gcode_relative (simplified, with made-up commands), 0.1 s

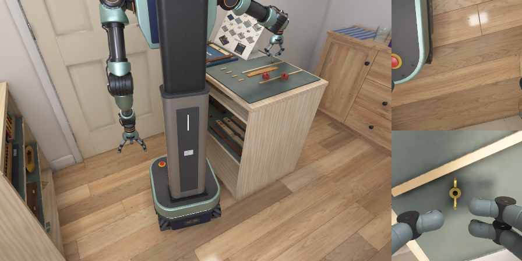R 365 -720 856, 0 0 -100, 9 100 0, 21, tips 0 -20 130, 12 18 130, -12 18 130. L 80 286 489, 0 6 -100, 3 100 6, 126, tips 0 75 145, 12 -74 147, -12 -74 147. Base. Camera -1035 195 1480, 75 -20 -62, -26 -97 0

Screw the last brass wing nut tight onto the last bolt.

T1 G91 G1 X-1.4 Y-0.8 Z-3.3 A-0.2 B0.1 C2.2 S21.7
T1 M100 (index) 0.0 0.9 0.0
T1 M100 (middle) 0.0 0.9 0.0
